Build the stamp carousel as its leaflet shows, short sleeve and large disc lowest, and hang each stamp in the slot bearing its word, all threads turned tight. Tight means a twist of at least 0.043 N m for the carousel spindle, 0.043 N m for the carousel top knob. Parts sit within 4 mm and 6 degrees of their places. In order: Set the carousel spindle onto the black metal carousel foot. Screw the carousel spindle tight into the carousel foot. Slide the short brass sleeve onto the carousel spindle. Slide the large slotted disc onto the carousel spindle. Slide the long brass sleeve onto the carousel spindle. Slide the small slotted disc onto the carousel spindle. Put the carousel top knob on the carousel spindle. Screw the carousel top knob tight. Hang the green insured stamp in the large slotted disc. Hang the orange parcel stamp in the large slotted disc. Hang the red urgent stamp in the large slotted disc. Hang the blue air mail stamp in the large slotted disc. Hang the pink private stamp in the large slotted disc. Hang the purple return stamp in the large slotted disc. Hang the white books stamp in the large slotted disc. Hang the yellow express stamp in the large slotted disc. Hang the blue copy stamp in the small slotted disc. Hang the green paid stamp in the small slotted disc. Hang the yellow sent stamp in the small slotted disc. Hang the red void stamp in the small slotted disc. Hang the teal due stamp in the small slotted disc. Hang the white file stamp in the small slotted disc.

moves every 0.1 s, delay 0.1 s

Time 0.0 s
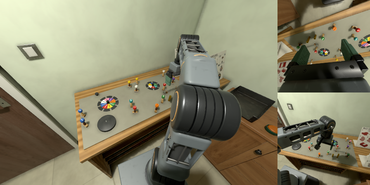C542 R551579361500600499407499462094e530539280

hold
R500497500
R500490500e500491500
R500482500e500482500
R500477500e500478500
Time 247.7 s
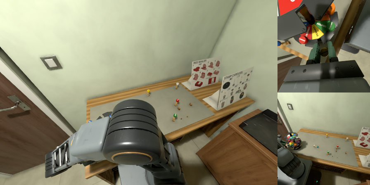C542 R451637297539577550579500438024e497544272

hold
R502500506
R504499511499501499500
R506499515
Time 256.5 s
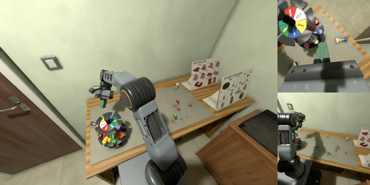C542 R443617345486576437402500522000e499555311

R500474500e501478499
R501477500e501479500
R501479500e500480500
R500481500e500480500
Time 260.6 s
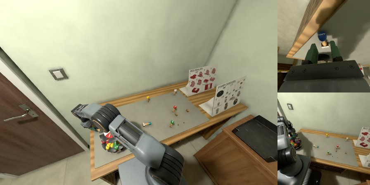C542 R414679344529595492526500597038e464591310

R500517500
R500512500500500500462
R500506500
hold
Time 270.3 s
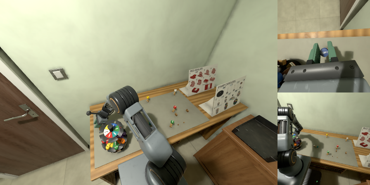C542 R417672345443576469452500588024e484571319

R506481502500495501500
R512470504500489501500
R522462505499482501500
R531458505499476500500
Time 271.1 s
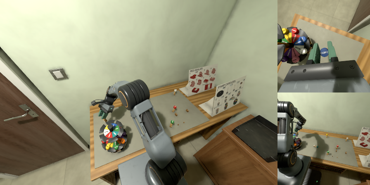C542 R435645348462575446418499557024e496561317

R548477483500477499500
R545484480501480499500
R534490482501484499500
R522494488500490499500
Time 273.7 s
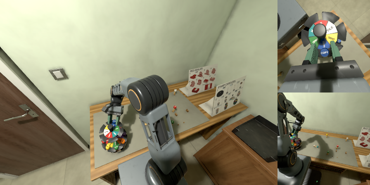C542 R460634329489577437401499516038e506548303

R512488518500505500500
R523491525500510500500
R532496531500515500500
R540501534500519500500
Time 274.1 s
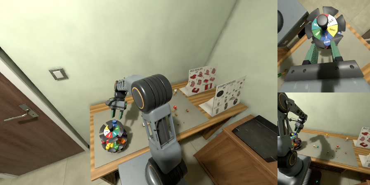C542 R466630337484577438403500525038e510547304

R545504534500522500500
R547507531500522500500
R548510525500522500500
R550514515500521500500
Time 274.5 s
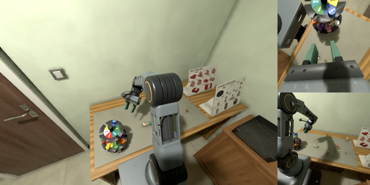C542 R485631351465576446416500554038e519548308

R552518506500520500500
R554521500500520500500
R554522497500520500500
R554523496500519500500
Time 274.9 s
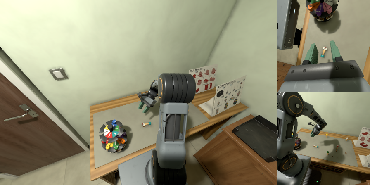C542 R508638355449576459437500577038e530548309

R554523497499519499500
R555523498499521499500
R555522498500522500500
R555522498500523499500
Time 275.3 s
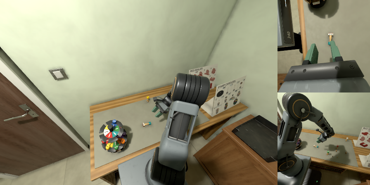C542 R532648354439576476464500593038e542550310

R555523499500524499500
R553522500500524499500
R549520500500522499500
R537515500500516499500
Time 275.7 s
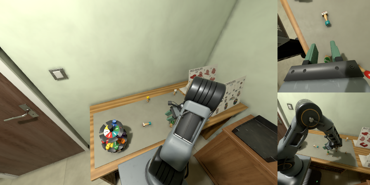C542 R556657354434576499499501600038e556555310

R524510500500511499500
R511505500
R503502500500502499500
hold
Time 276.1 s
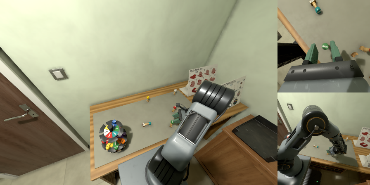C542 R568662354436576511517500599038e563558310

hold
R495505501
R491512502501499499500
R491517502
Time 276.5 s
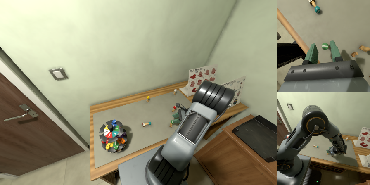C542 R567663354436576511517500598038e563558310

R493519502
R495516501
R498511500
R500505500
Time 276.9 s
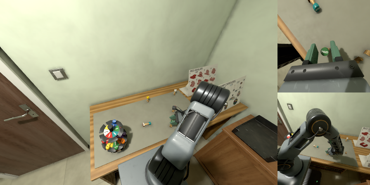C542 R564671355437577511517500599038e564561314

R500501500
hold
R500500500500500500462
hold
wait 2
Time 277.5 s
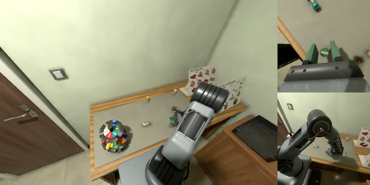C542 R564672355437577511517499599038e565562314

hold
hold
hold
hold
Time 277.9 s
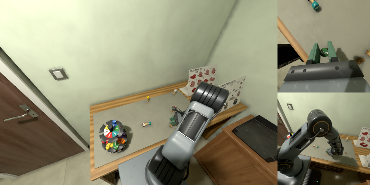C542 R564672355437577511517499599024e565562314

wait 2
R500496500499500500500
R499491499
R492486497500498500500
R483482494500495500500
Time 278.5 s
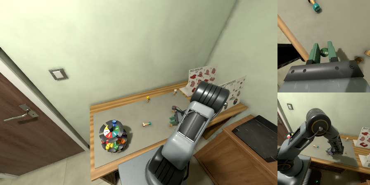C542 R563669355437577510516500599024e564561313

R470480490500492500500
R457479485500489501500
R451479483500487501500
R448479482499486500500
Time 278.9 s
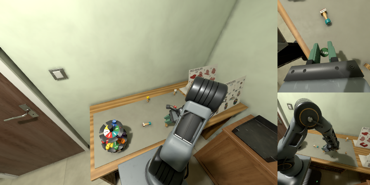C542 R548660350436577502503500600024e555553309

R447480482499486500500
R448480482500486501500
R448480482500487501500
R448480482500487501500
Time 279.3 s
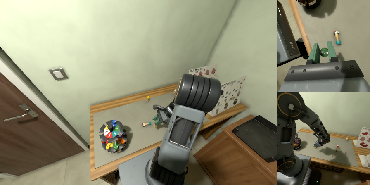C542 R525651341437577488481500598024e540545302

R447479482500486501500
R448479482500486501500
R448479483500487501500
R448480483499487501500
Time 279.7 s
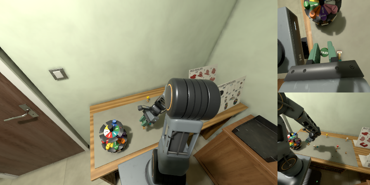C542 R502643333441577475461500592024e530541291

R451481483499487501500
R455481485500488501500
R465485489500491501500
R478491493500495501500
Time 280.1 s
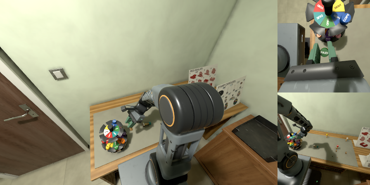C542 R482635326447577464445501583024e525539283

R489495498500498501500
hold
hold
hold
hold
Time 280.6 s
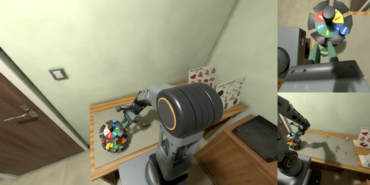C542 R478633325447577463442500582024e524539282

R495500499
R490501497
R486501495
R484500494
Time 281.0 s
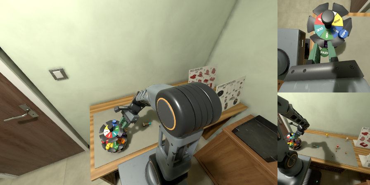C542 R475633324448577463442500582024e524539282

R484500494
R487502495
R493504498
R497504500500500500514
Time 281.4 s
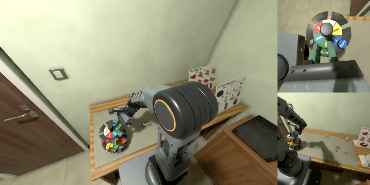C542 R468634321448577463442500582024e523539282

hold
R500501500
hold
hold
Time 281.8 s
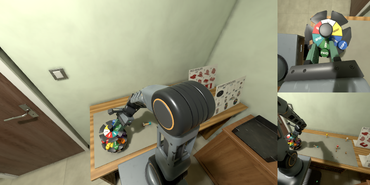C542 R468635321448577463442500582037e522539283

hold
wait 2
R503496501
R506492504
R511490511501500500500
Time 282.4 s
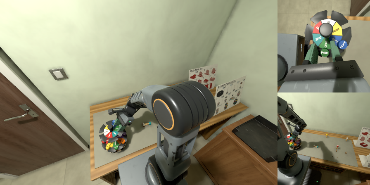C542 R469634321448577463442500582038e522539283

R516491520502499498500
R521497533503499496500
R524506543504499494500
R526512550505499493500
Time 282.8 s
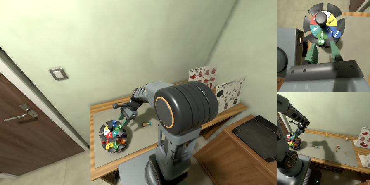C542 R475631331450579465442500581038e523539285

R528515554505499492500
R529518555506499491500
R528520555507499491500
R527521555508499491500
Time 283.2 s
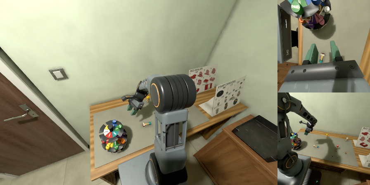C542 R487637353460587470440500580038e522544301

R527522555508499490500
R527522555508500490500
R527522555508499490500
R527522555507499490500
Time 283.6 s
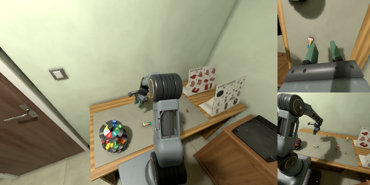C542 R499646377473594479439500580038e522553317

R527521555507499490500
R527521556508499491500
R527521555508499491500
R526520553508499492500
